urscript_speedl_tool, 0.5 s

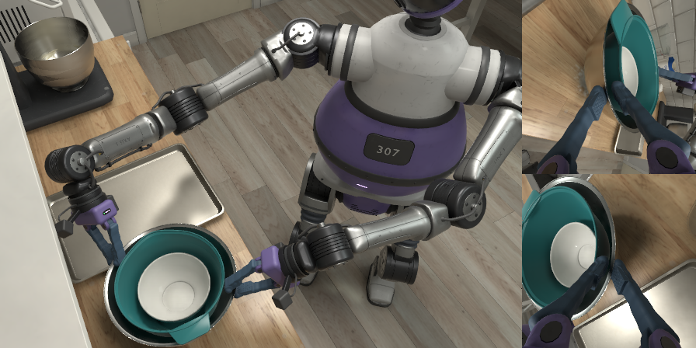R -294 844 439, 33 78 -54, -78 54 31, 4. L -51 845 376, -83 55 -11, -56 -83 7, 11. Camera 970, 0 79 61, 100 0 0

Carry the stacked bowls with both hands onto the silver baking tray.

speedl(in_tool([0.000, 0.000, 0.000, 0.00, 0.00, 0.00]), a=5) # right
rq_move(255) # right
speedl(in_tool([-0.001, -0.001, 0.001, 0.00, 0.00, 0.00]), a=5) # left
rq_move(255) # left
